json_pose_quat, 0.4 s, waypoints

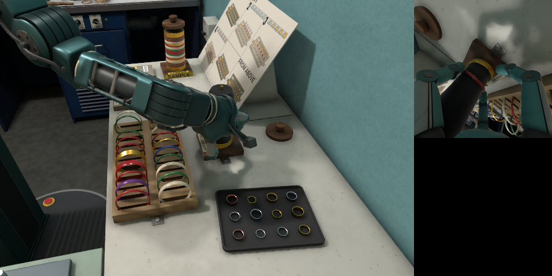R 610 -153 871, 14 50 -86, -95 -16 -25, 70, tips 0 -48 152, 32 18 151, -39 23 153. Base. Camera 536 -700 1325, 7 76 -64, 100 -8 1
{"arm": {"position": [0.610, -0.153, 0.871], "rotation": [0.248, -0.756, 0.597, 0.103], "gripper": 0.070, "thumb": [0.000, -0.048, 0.152], "index": [0.032, 0.018, 0.151], "middle": [-0.039, 0.023, 0.153]}, "base": [0.000, 0.000, 0.000]}

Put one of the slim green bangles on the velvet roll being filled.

{"arm": {"position": [0.607, -0.165, 0.932], "rotation": [0.216, -0.769, 0.596, 0.080], "gripper": 0.079, "thumb": [0.000, -0.049, 0.153], "index": [0.039, 0.023, 0.152], "middle": [-0.042, 0.025, 0.153]}}
